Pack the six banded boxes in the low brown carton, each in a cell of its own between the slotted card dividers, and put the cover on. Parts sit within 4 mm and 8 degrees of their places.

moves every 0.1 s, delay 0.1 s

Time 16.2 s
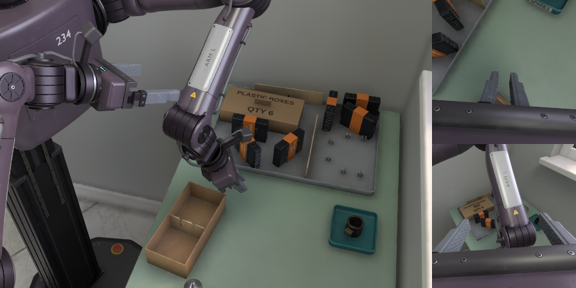C546 R473646429573542554564487424110e409669344 L517735444547586521527509404018e511625474

L524499518502483496500
L524499518502483496500
L525499519503482495500
L524499518502482495500
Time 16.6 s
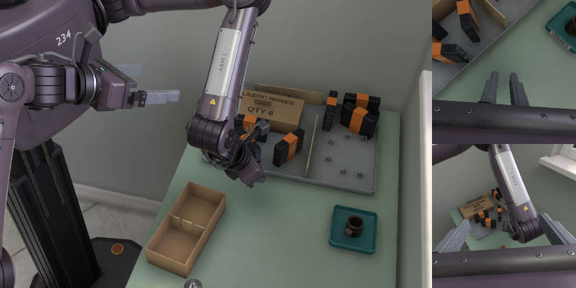C546 R472646429573542554564487424110e409669344 L529735452545581537552510415018e512627476

L524499517502482496500
L524499518502482496500
L523499518502483495500
L523499518502483495500e499508493
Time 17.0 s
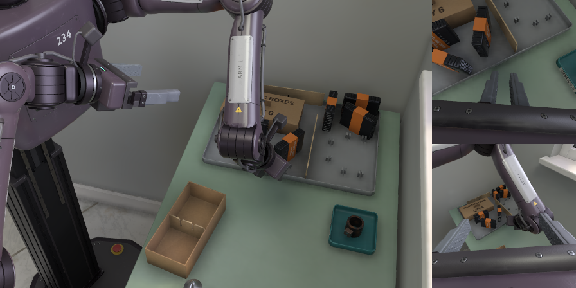C546 R473646429573542554564487424110e409669344 L540735460537577551574508434018e512631476

L523499517502482495500e498509490
L523499516502482495500e497511488
L522501517502482496500e496514485
L522502516502483496500e495515484
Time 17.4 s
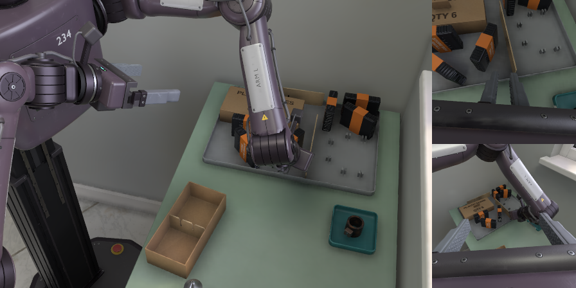C546 R473647429573542554564487424110e410669344 L551735468527573563590504457018e511635472

L517506513501487496500
R498499501 L511509509501492497500
L504506505501496499500
L500501502
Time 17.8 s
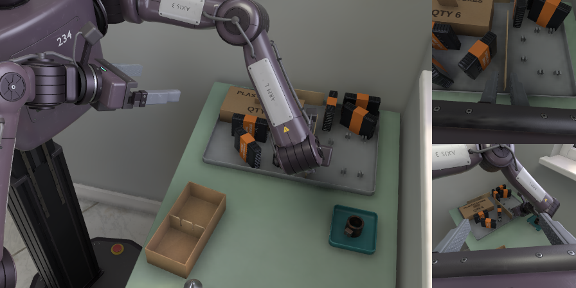C546 R473646429573542554564487424110e410669344 L558739473518571568597501474018e510642468

hold
hold
hold
hold
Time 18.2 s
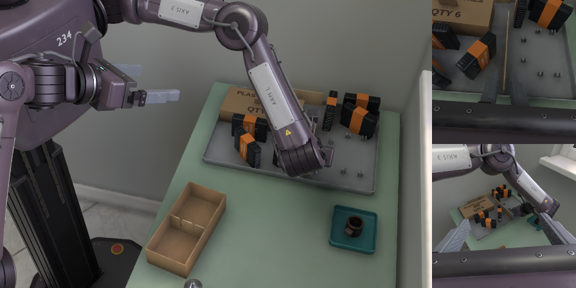C546 R472646429573542554564487424110e410669344 L558739473518571569597501474018e510642468

L502505512
L506512524
L509517532500499499500
L510519533
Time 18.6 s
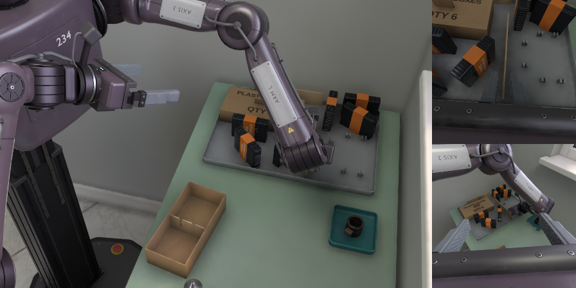C546 R472646429573542554564487424110e410669344 L561744481518570569597500475018e512644473

L507521526
L503521515499501500495
L500514507
L499506503e499512501
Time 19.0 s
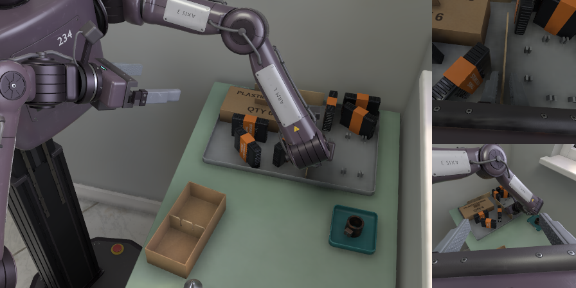C546 R473646429573542554564487424110e410669344 L563752489518571568597500474018e512650477

Le499509500
hold
L498499500500500500496
hold
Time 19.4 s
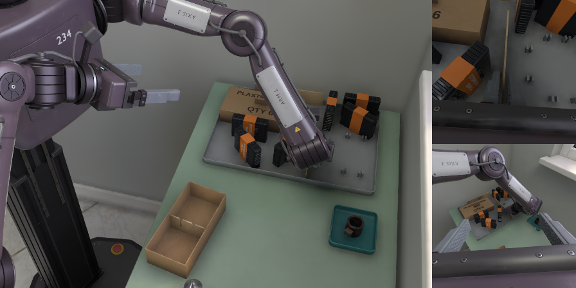C546 R472646429573542554564487424110e409669344 L563753489518571568597500474007e512652477

L498499500500500500497
hold
hold
hold
L498499500500500499497
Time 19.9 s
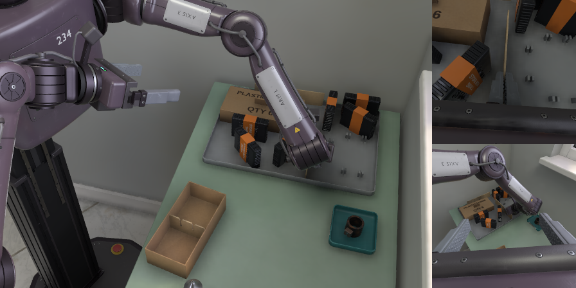C546 R473646429573542554564487424110e409669344 L563753489518571568597500474002e512652477

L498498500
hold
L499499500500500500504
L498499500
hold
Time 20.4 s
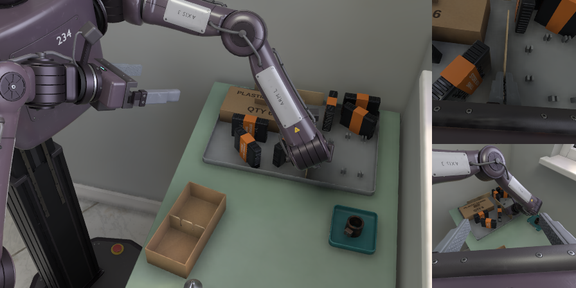C546 R473646429573542554564487424110e409669344 L563753489518571568597499474002e512651477

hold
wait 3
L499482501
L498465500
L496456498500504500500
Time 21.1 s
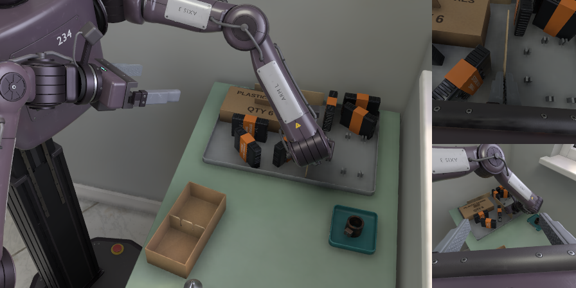C546 R473646429573542554564487424110e409669344 L563746489519571568597499474003e514645480

L493454496501509500504
L490463493501513500500
L488477491500516500500
L488486490500518500500e498480509
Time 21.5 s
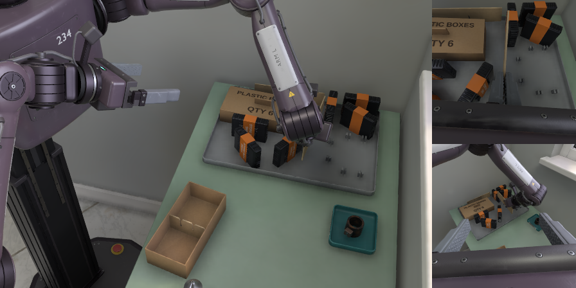C546 R472646429573542554564487424110e409669344 L560730486532571563590499456002e515630489

L488491490500519500500e498484507
L487494490501519500500e498488505
L487496489500518500500e498489503
L487498489500518500500e499493506
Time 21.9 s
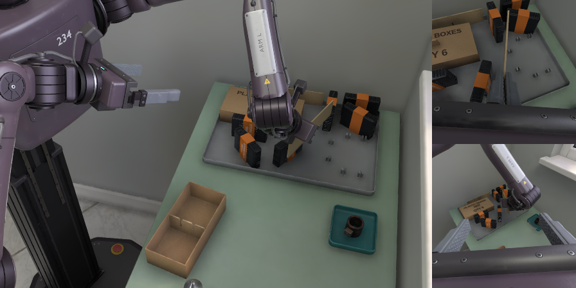C546 R473646429573542554564487424110e410669344 L555728481549571552573499432002e514623492

L487499489500519500500
L488499488500519500500
L488499489500518500500e500499510
L488499488500518500500e500500513
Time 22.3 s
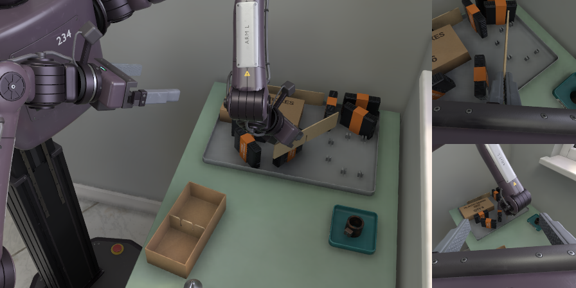C546 R472646429573542554564487424110e409669344 L550727476561571536551500414002e514621497

L487499488500519500500e500500514
L487498487500519500500e500502515
L488499487500518500500e500504519
L488499487500518500500e499508527
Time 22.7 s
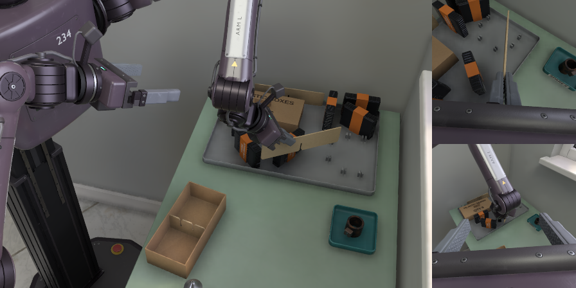C546 R472646429573542554564487424110e409669344 L545727470569571517524500403002e513622504

L488499487500519500500e497511535
L488499488499519500500e495513540
L488499488499519500500e491513545
L488499487500519500500e486512546
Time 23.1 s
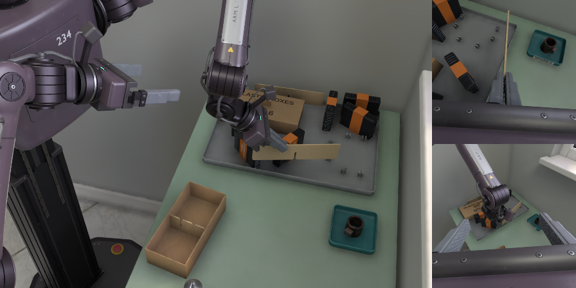C546 R473646429573542554564487424110e409669344 L540727464571571497496500400002e511627522

L488499486500519500500e480516549
L487499485499519500500e476522551
L487499485499519500500e473522544
L488498486500520500500e476520536
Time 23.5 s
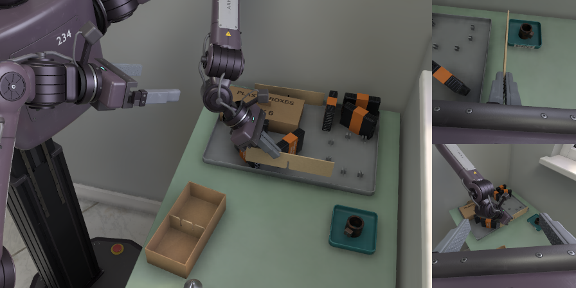C546 R473646429573542554564487424110e409669344 L535727458567571477468500405002e501635542

L488498485500520500500e479517527
L487498485499520500500e480514521
L486499486499520500500e484509516
L485499487500519499500e488506511
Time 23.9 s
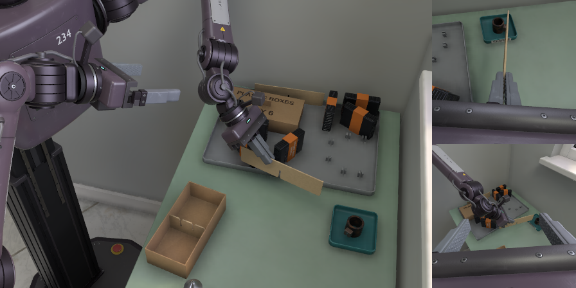C546 R473646429573542554564487424110e409669344 L530727452557571458441499419002e492642552

L483499488500519499500e491505508
L482499488500519500500
L482499489500519500500
L482499489500519500500
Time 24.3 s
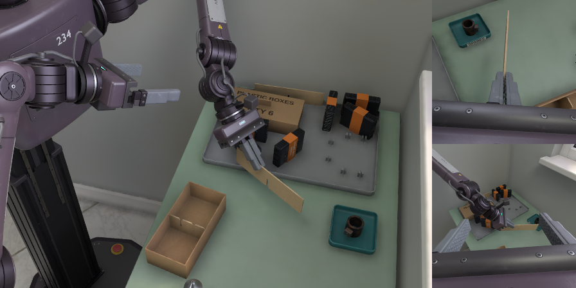C546 R473646429573542554564487424110e410669344 L523726447543570444421500439002e488643556

L481499490500519500500
L480499490500519500500
L479499490500518500500
L478499491500518500500
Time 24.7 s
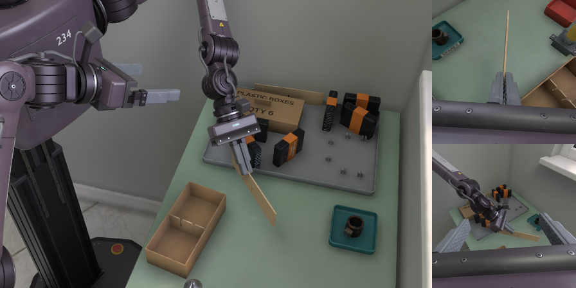C546 R473646429573542554564487424110e410669344 L515726442526570434407500464002e487643556

L478499491500519500500
L477499492500519500500
L477499492500519500500
L477499492500518500500e510500492
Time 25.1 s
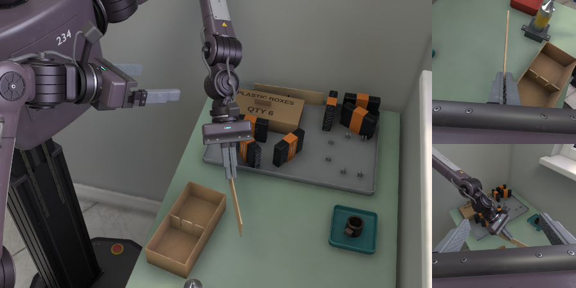C546 R473646429573542554564487424110e410669344 L505726439505570429400500493002e489643554

Re500501500 L477499492501518500500e511501490
L476500493500519500500
L475502493500519501500
L477505493500518500500
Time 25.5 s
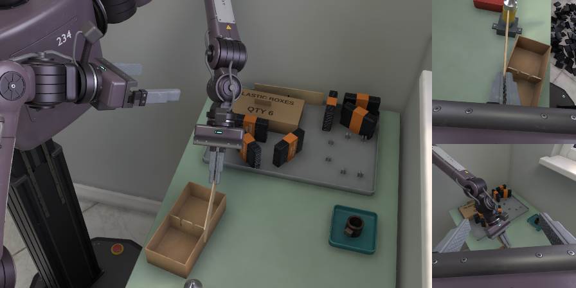C546 R473646429573542554564487424110e410669344 L495727435485570431402500522002e494643550

L479510494500518500500
L483516496500513500500
L489519498500508500500
L495512499
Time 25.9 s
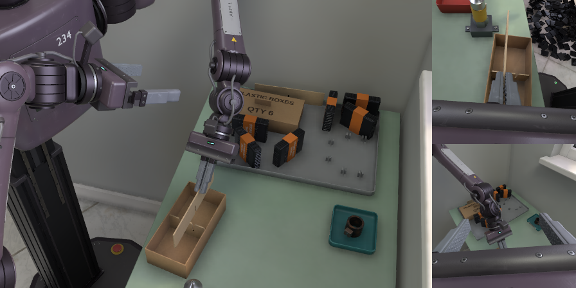C546 R473646429573542554564487424110e410669344 L488733433471570435409500541002e501644542

L498504500
hold
hold
L497502495501500499500
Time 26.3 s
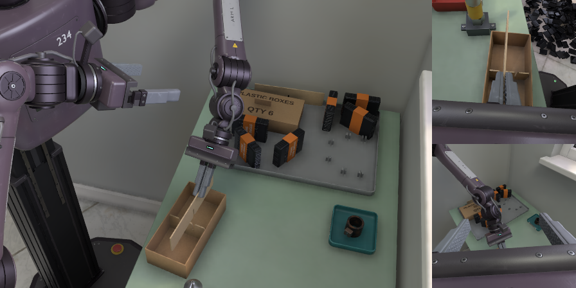C546 R472646429573542554564487424110e410669344 L488735433470570435409500542002e501644542

L497506490
L498508493
L499508498
L499509500
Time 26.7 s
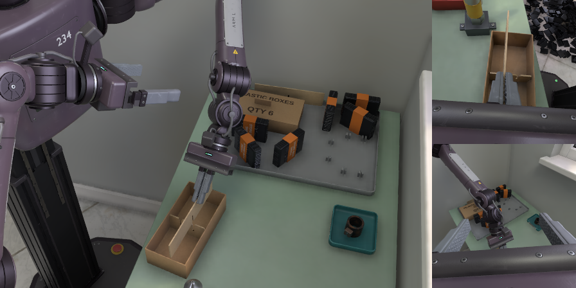C546 R473646429573542554564487424110e410669344 L488738431471571436409500542002e504645538

L498510501
L498515501
L499520500
L499523499
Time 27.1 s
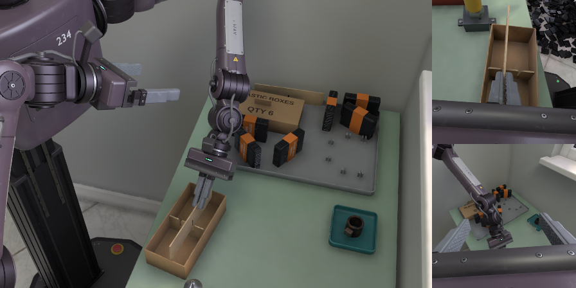C546 R472646429573542554564487424110e410669344 L488745431471570435409500542003e505648535

L499523500501500499504
L498518501e501512494
L499514502e500511496
L499513502e501508495
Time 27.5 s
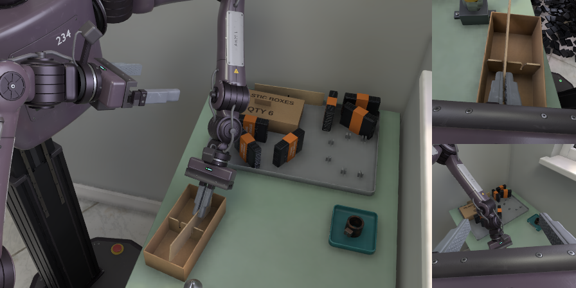C546 R472646429573542554564487424110e409669344 L488751430471570435409501542003e506652533

hold
hold
hold
hold
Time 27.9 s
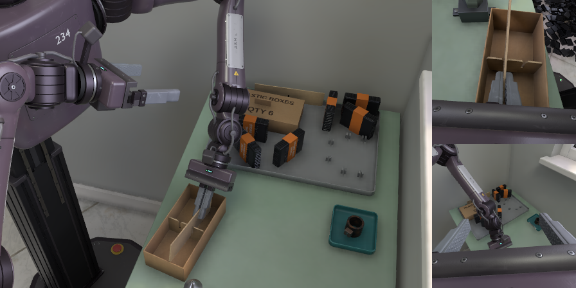C546 R472646429573542554564487424110e409669344 L488752430471570435409501542003e506652533

hold
L498500501
L498494501
L499488500
L499484499501501499500
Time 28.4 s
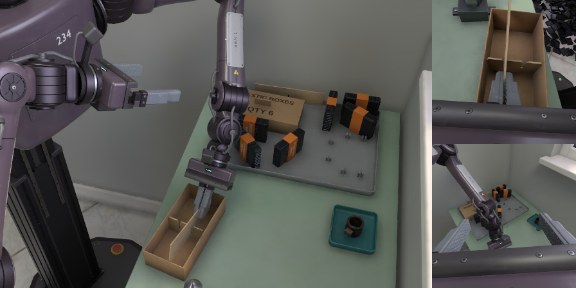C546 R473646429573542554564487424110e409669344 L488750431471571436409500542003e505651534

L498484499505501497500
L498484499509501496500
L499484498511501495500
L500484498512501494500
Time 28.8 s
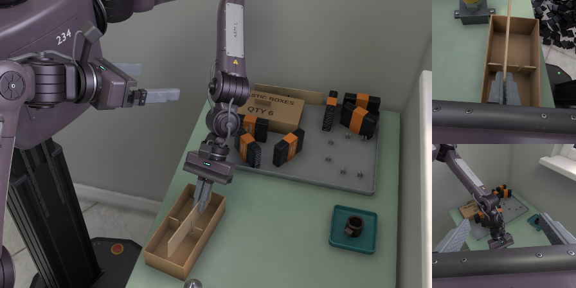C546 R472646429573542554564487424110e409669344 L488743430474579445410501543003e507647533

L500487499511501495500
L499490500508500497500
L499495501504500498500
L499498500
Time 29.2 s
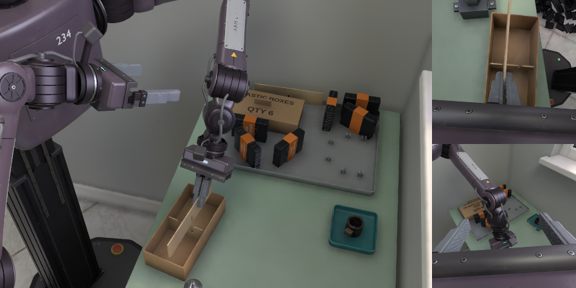C546 R473646429573542554564487424110e409669344 L488738430479587455410500544003e509644528

hold
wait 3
L499500500
hold
hold
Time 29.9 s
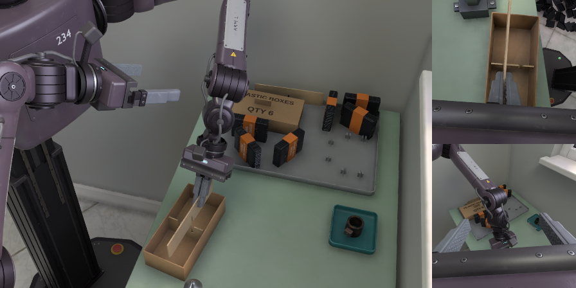C546 R473646429573542554564487424110e409669344 L488739430479587455410500544003e509645528

L499501502
L499502503500499500500
L499505502
L499507501
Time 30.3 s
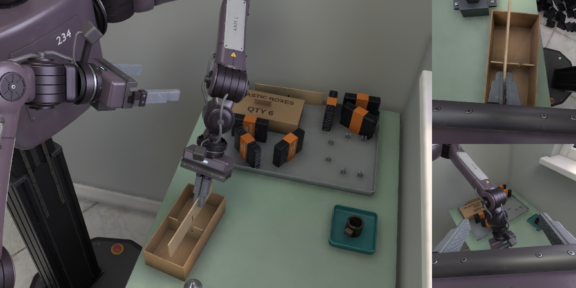C546 R473646429573542554564487424110e409669344 L488740431479587455410500543003e509645528

L499509500
L499511500
L498515500
L499519500
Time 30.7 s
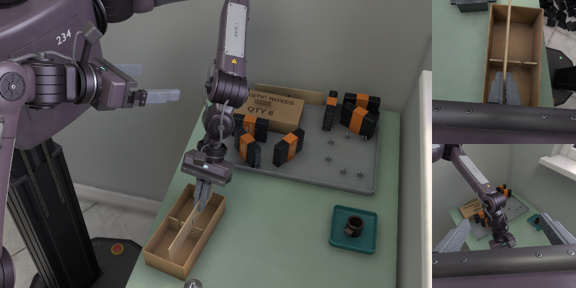C546 R473646429573542554564487424110e409669344 L488745431479587455410500543003e509647527

L499522501e503508490
L499521500e503508490
L499517500e503505491
L499511500e502504493
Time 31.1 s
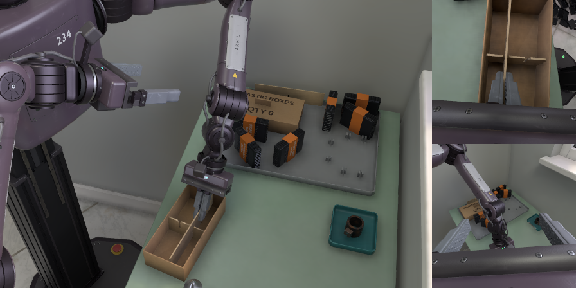C546 R473646429573542554564487424110e409669344 L488755431479587455410500543003e511650523

L499505500e501502498
hold
hold
hold
L498500500500500500510
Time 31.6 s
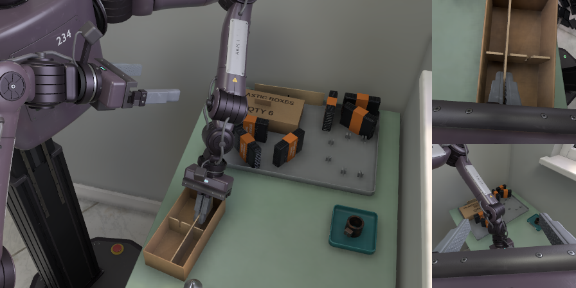C546 R473646429573542554564487424110e410669344 L488756431479587455410500543003e511651523

hold
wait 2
L499499500
hold
hold
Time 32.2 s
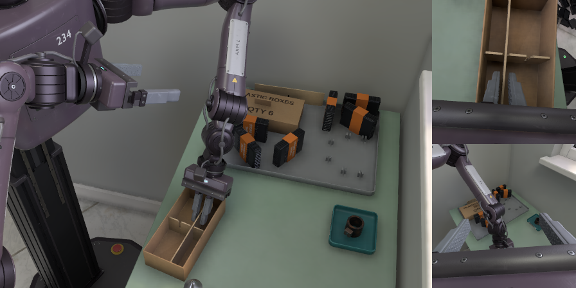C546 R473646429573542554564487424110e409669344 L488756431479587455410500543013e511651523

hold
L499484500
L499468501500500500516
L502458506500497500500
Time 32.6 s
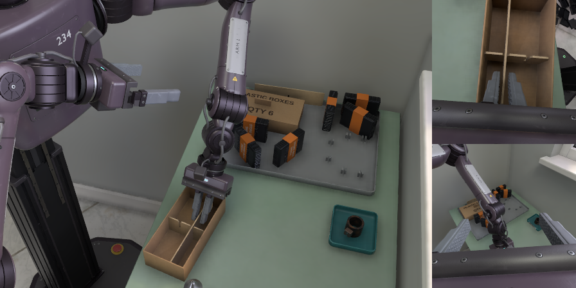C546 R473646429573542554564487424110e409669344 L488751431479587455410500543013e510648526

L507456513500494499500
L514468524500489499500
L520484534501485498500
L523495539501482498500
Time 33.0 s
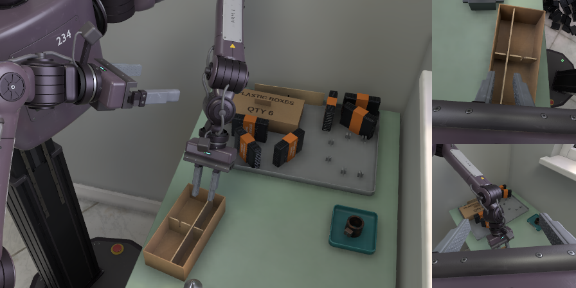C546 R472646429573542554564487424110e409669344 L493736439486587453405502531029e501643542

L524499539500482498500
L524500539500482498500
L523500539501482497500
L523500539501482497500
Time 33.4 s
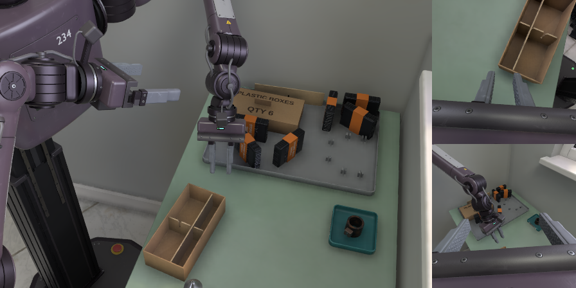C546 R473646429573542554564487424110e409669344 L504735457502587451400505503029e485643558

L523500539501482498500e466500520
L523500539501482498500e467502518
L523500539500482497500
L523500540500482497500
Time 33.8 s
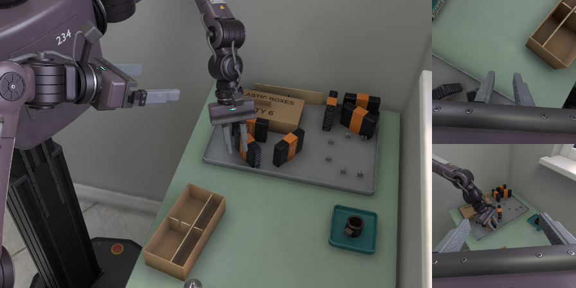C546 R473646429573542554564487424110e409669344 L515736474519588455403508476029e469642567

L523499540501482498500
L523499540501482498500e478500507
L523499540501482497500e479502505
L522499541501482497500e481501505
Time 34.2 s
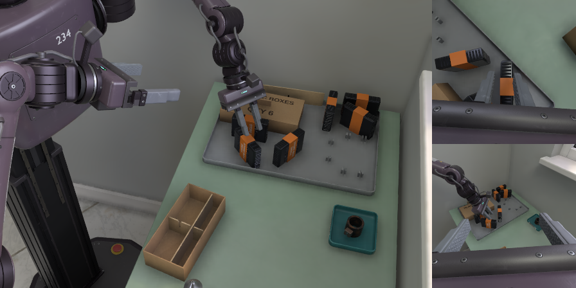C546 R473646429573542554564487424110e409669344 L525736492533587463414512450029e457642570

L522500541501482497500e485501504
L523500541500482497500e489501502
L522499540500482498500e492501502
L522499540501482498500e496502501
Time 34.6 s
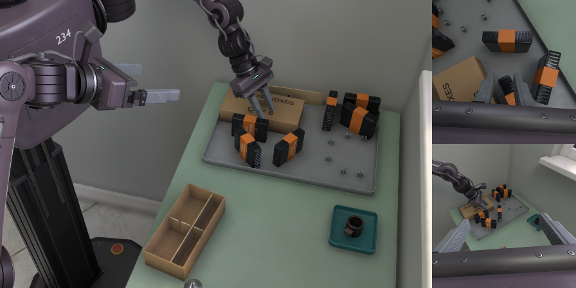C546 R473646429573542554564487424110e409669344 L536736511545586475432515428029e451643571

L522499541501482497500e498503499
L521499541501482497500e499503500
L521499541500482498500e501503501
L521500541500482498500e506503499
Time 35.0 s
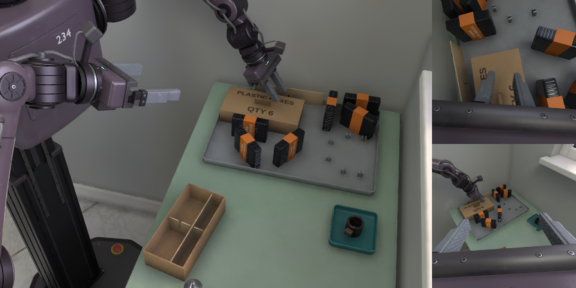C546 R473646429573542554564487424110e409669344 L546736529553584489455517413029e450644572

L520502539501483497500e507504499
L515506530501487498500
L509509520501491499500
L504506510
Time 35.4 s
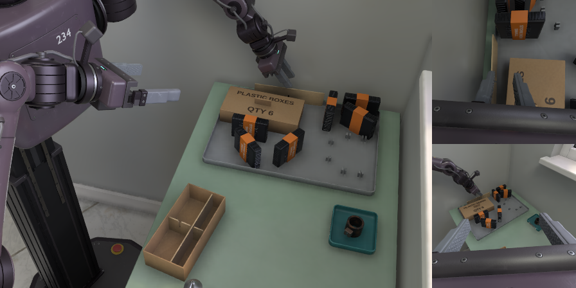C546 R473646429573542554564487424110e409669344 L554738545556583502476519405029e454645571

L500501503500499499500
hold
hold
hold
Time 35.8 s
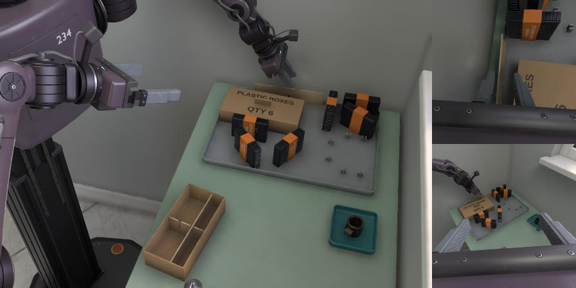C546 R473646429573542554564487424110e409669344 L555739547557582504479519404029e454645571

hold
L503505499
L508512499
L512515500
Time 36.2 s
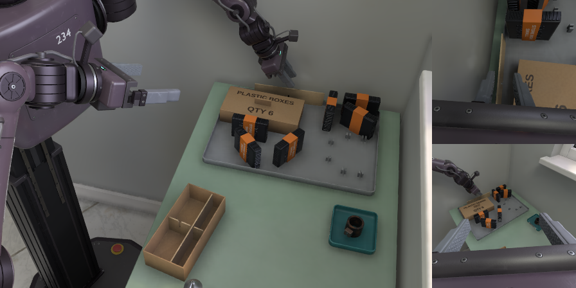C546 R472646429573542554564487424110e409669344 L556741547557582504479519404029e458645570

L513518500
L512520500e531496490
L510520501500500500495e532494488
L505514502e524496490
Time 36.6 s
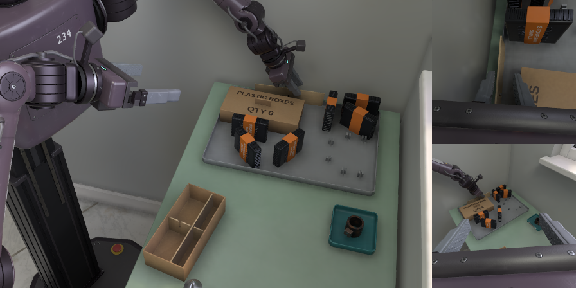C546 R473646429573542554564487424110e409669344 L562750547557582504478519404029e470644566

L502505500
L499501500
L498499500500500500495
hold
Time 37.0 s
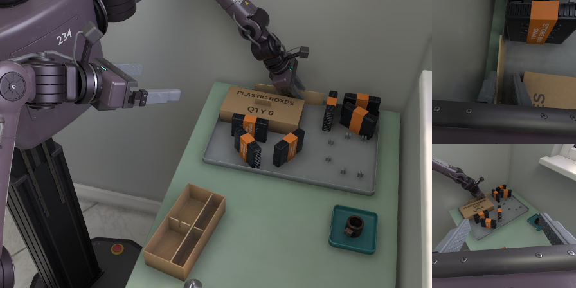C546 R473646429573542554564487424110e409669344 L564754547557582504479519404019e473643565

L499499500501500500495
hold
L498499500500500500496
L498498500
